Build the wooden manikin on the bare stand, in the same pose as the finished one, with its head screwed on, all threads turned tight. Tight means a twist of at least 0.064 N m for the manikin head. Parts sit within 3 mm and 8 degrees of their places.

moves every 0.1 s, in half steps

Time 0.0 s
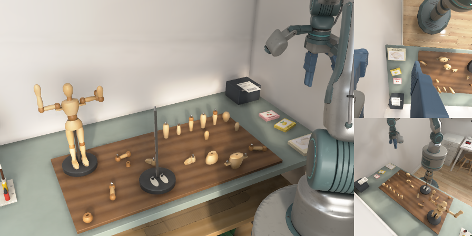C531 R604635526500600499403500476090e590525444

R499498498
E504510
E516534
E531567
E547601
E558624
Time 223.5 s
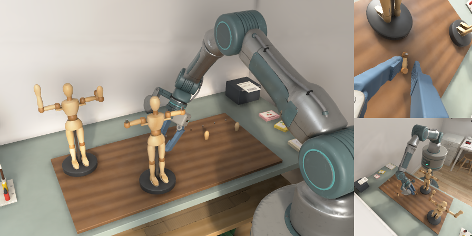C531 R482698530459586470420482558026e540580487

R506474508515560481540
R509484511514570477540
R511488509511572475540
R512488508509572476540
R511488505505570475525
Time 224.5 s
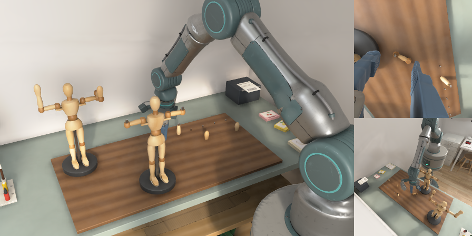C531 R486693533495599510519492598072e531563472

R512516500492546485500
R508522500494528491500
R504520499
R502512499
hold
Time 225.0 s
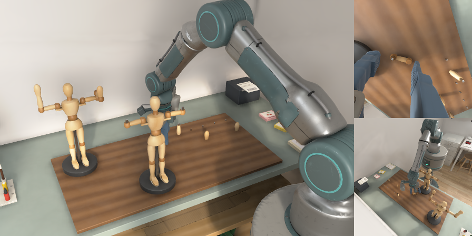C531 R487698534502600506535493593072e528569474

hold
hold
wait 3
R504512499
R506528500501502497500
R506540500
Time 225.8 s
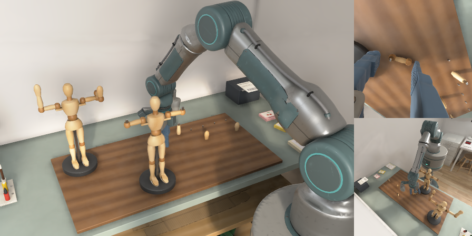C531 R487702534503600507536493593072e528571475

R504538499
R504528499
R503518497
R501508497501500502500
hold
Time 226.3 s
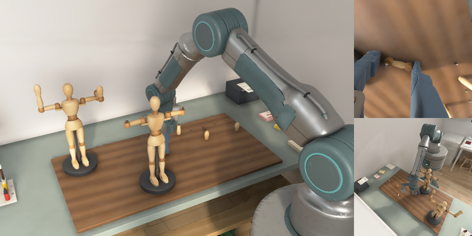C531 R487708534503600507536493593072e526576477

hold
hold
R502496499500500500486
hold
hold
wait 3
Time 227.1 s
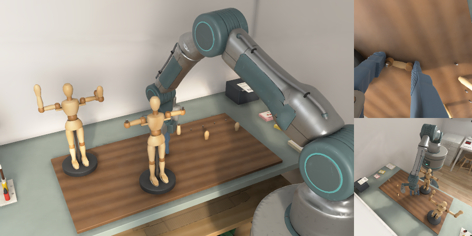C531 R487708534503600507536493593062e526576477

R504490499
R504480499
R502464499
R501454497
R501454497
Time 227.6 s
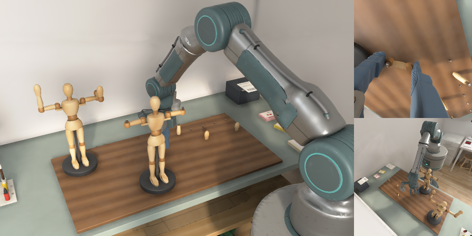C531 R487701534503600507536492593062e527572475

R501466497
R502482499
R502492499
hold
hold
R503482497500498500500
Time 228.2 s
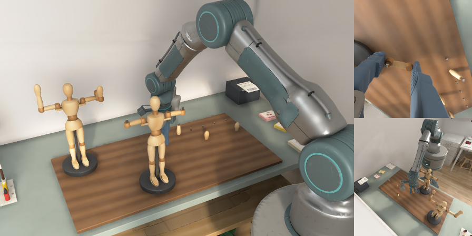C531 R487698534503600507536493593062e528569474

R505464496498494501500
R509432490498490501500
R512408487498486501500
R512382485498482501500
R513374481496480501500
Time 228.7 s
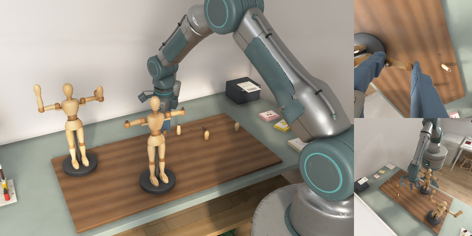C531 R489681532502600506526494596062e533557468

R515370479494478502500
R517372477494478501500
R518374476496476499500
R518380473498474500500
R520396466498472500500
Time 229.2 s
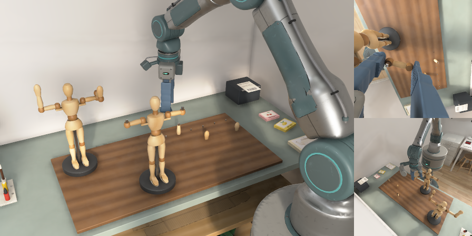C531 R493649526500600503506497600062e543541456

R524416458498472502500
R527440448500466502500
R533458435502458504500
R533478433502456504500
R530492438501460504500
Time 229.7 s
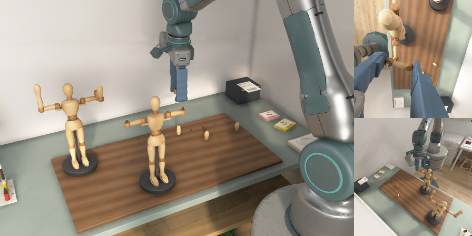C531 R500635512496600504474495596062e553529442

R523508454501470504500
R518518468501478504500
R512520481499488502500
R506516492
R502508496
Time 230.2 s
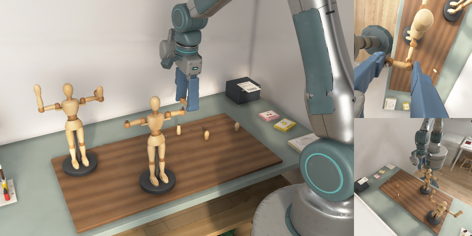C531 R503639505493600503458494590062e556526438

hold
hold
hold
hold
R503498499
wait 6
R504504497
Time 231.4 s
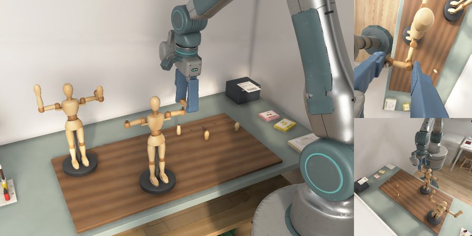C531 R503640505493600503458494591062e556526438

R504510497
R504510497
R503506499
R503504499
R503504499
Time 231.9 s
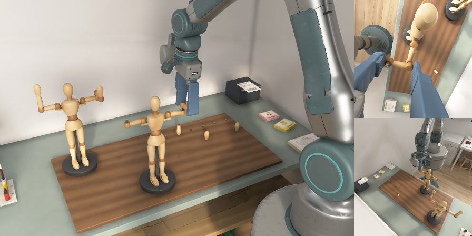C531 R503643505493600503458495591062e555527439

hold
R502500496
hold
hold
R503496499
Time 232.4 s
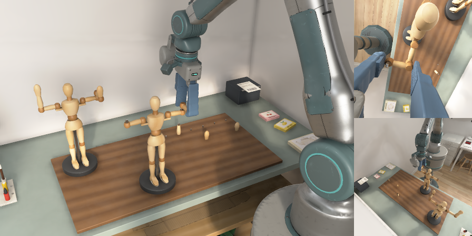C531 R503643505493600503458494591062e555527440

hold
hold
hold
R503502499501500498500
R503506499
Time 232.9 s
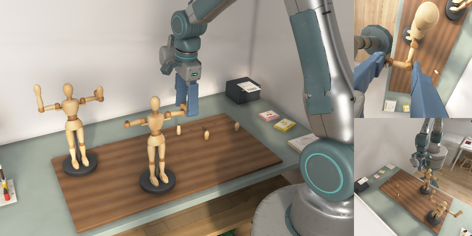C531 R503643505494600503458495591062e555527440

R501506498
R504504497
hold
hold
hold
R503498499500500500510
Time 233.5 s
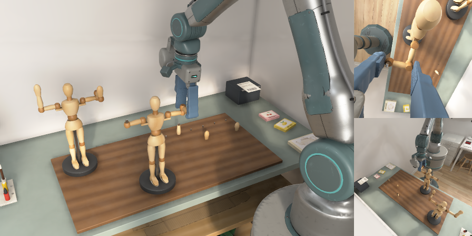C531 R503645505494600503458495591062e554528440

R503498499500500500509
hold
hold
hold
hold
R501484498
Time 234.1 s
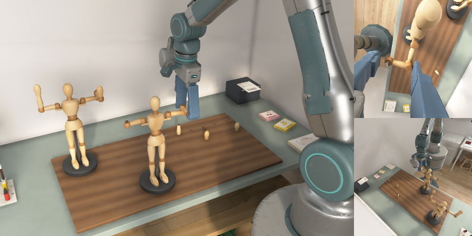C531 R503645505494600503458495591071e554528440

R501470503
R501458507
R504458515
R506472534
R508492559499500502460
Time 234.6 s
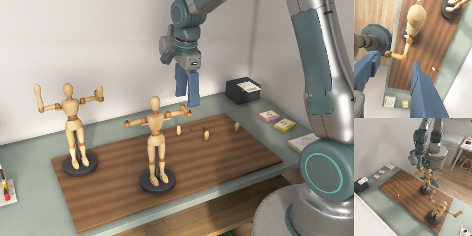C531 R503637510494600503458495591071e556527440

R508518581499500502460
R509538595500500500460
R504560599
R501578598503498499473
R499592592503496499500
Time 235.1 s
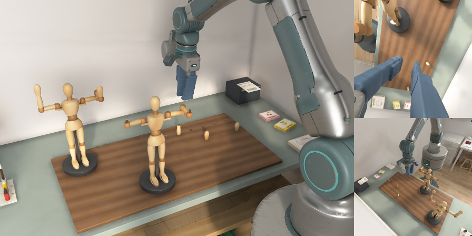C531 R503651535494600502457496590026e550539459

R499596590504496497500
R498600588
R495600587505498498500
R496600585505496498500
R495598582
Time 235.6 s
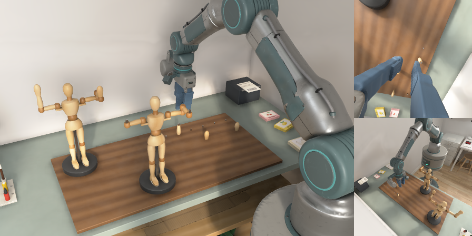C531 R502676557497600503454496589026e543563479

R496590574503498499500
R496580563503498499500
R498568542504498500500
R499556524504498500500
R500538509
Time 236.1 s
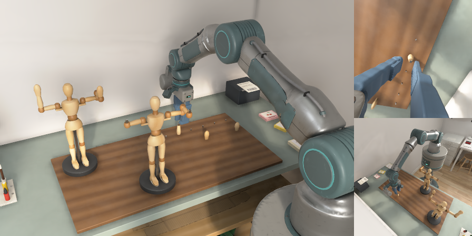C531 R501695570498600504453495588026e540587490

R499524502
R500510500
hold
hold
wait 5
R505512498
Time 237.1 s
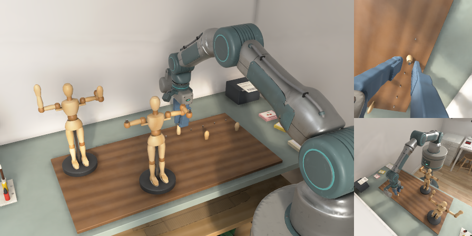C531 R501697570498600505453495588026e540589491

R505526498
R505538498
R503538499
R505532496
R505518496
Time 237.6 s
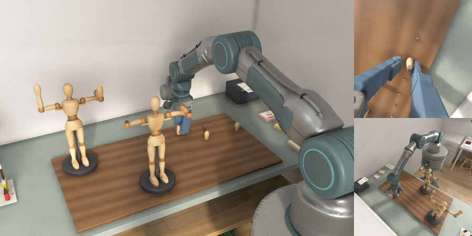C531 R501706570498600504453495588026e539595492

R504506497
hold
R501498498
hold
R502496496501500498486
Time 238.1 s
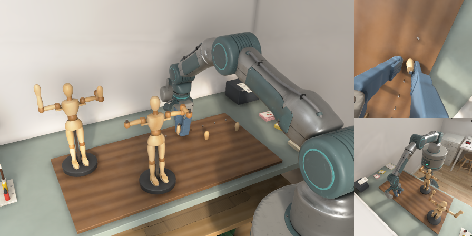C531 R501708570498600505453495588026e539596493

hold
R501496498500500500500
hold
hold
hold
R504492497
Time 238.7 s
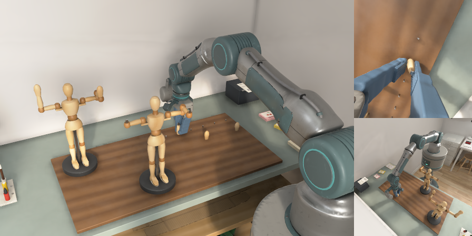C531 R501707570498600505453495588015e539596492

R504480497
R503464499
R501452498
R502454496
R502466496
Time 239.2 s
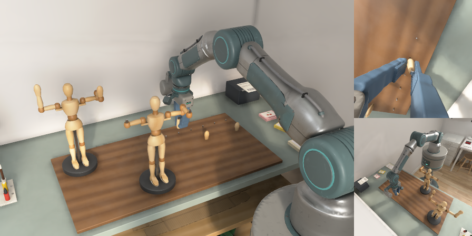C531 R501699570498600505453495588015e540590491

R502482496
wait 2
R503496499
hold
R499490493
R492480482
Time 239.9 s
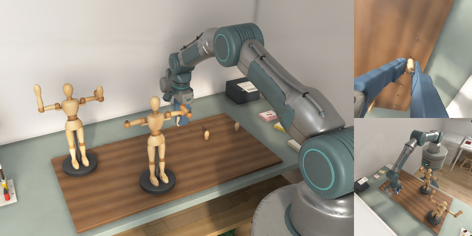C531 R501697570498600505453495588015e540589491

R480456466
R466430445
R456408429
R451398419501500498500
R449396418
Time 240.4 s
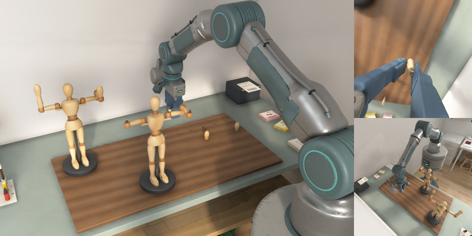C531 R492680556498600506453494588015e537570480

R447396417
R448396415500502500500
R449398413
R450402407
R452408402
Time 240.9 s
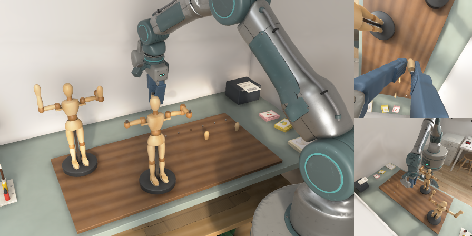C531 R479655534499600507453493588015e534551463

R454416394501502498500
R459428385
R464442379
R471458377500502500500
R478470385501502498500
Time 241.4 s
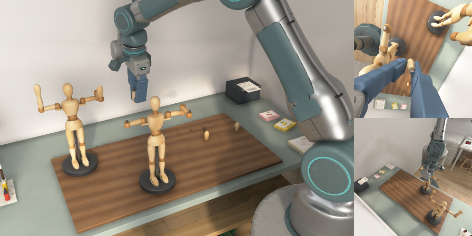C531 R468638506499600509455492589015e535537443

R484478400
R487488419
R491500442
R496508464
R500514482500502500500
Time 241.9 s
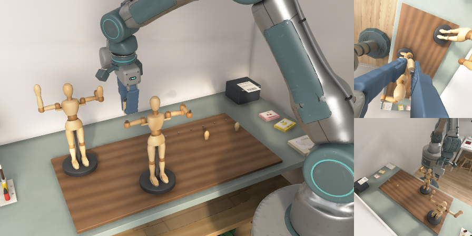C531 R465637487500600510455492589015e536533434

R502512492
R504506497500500500500
R503500499
hold
hold
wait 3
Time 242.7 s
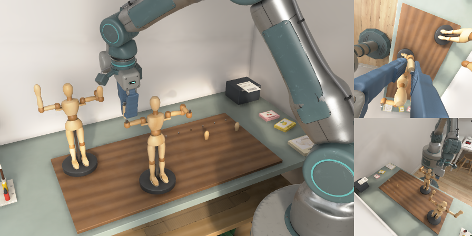C531 R465639487501600510455492589015e536533434

R503502499502500501500
R502506501503502499500
R501508498
R501506498
R503504499
